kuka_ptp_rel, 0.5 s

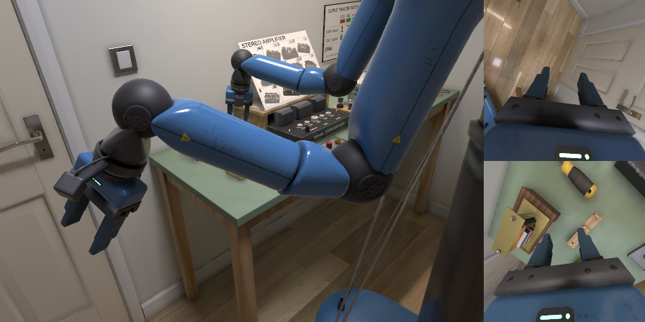R joints 14 17 88 -6 -91 -118, 569 -357 132, 20 -15 -97, -95 -26 -16, 49. L joints 21 11 110 0 -85 -122, 570 404 236, 54 20 -82, 84 -25 49, 54. Torso joints 797. Base. Camera 211 691 538, 28 -84 -47, -96 -28 -7

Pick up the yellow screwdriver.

R: PTP_REL {A1 10.37, A2 3.92, A3 -14.81, A4 0.64, A5 20.96, A6 -37.75}
R: GRIP(51.9)
